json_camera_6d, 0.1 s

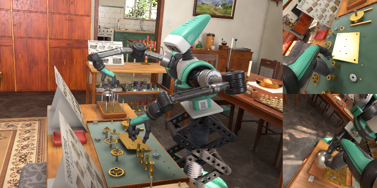R -215 -46 1792, -7 96 28, 95 -3 33, 30, tips 15 24 124, 24 69 125, 7 69 125, -10 40 66, -22 39 60. L -9 192 1172, -8 96 27, 88 20 -43, 31, tips 15 -24 124, 23 -70 125, 6 -70 125, -10 -40 66, -21 -39 60. Base. Camera 595, 8 -96 -27
{"right": {"position": [-0.215, -0.046, 1.792], "rotation": [-0.319, -0.287, 0.903, 0.945, -0.027, 0.326], "gripper": 0.030, "thumb": [0.015, 0.024, 0.124], "index": [0.024, 0.069, 0.125], "middle": [0.007, 0.069, 0.125], "ring": [-0.010, 0.040, 0.066], "little": [-0.022, 0.039, 0.060]}, "left": {"position": [-0.009, 0.192, 1.172], "rotation": [0.471, -0.206, 0.858, 0.878, 0.199, -0.435], "gripper": 0.031, "thumb": [0.015, -0.024, 0.124], "index": [0.023, -0.070, 0.125], "middle": [0.006, -0.070, 0.125], "ring": [-0.010, -0.040, 0.066], "little": [-0.021, -0.039, 0.060]}, "base": [0.000, 0.000, 0.000]}

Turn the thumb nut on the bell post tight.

{"right": {"position": [-0.215, -0.046, 1.792], "rotation": [-0.317, -0.289, 0.903, 0.946, -0.026, 0.323], "gripper": 0.027, "thumb": [0.015, 0.026, 0.124], "index": [0.024, 0.067, 0.125], "middle": [0.007, 0.066, 0.125], "ring": [-0.010, 0.040, 0.065], "little": [-0.021, 0.039, 0.059]}, "left": {"position": [-0.010, 0.192, 1.172], "rotation": [0.471, -0.206, 0.858, 0.878, 0.199, -0.435], "gripper": 0.031, "thumb": [0.016, -0.024, 0.124], "index": [0.023, -0.070, 0.125], "middle": [0.006, -0.070, 0.125], "ring": [-0.010, -0.040, 0.066], "little": [-0.021, -0.039, 0.059]}, "base": [0.000, 0.000, 0.000]}
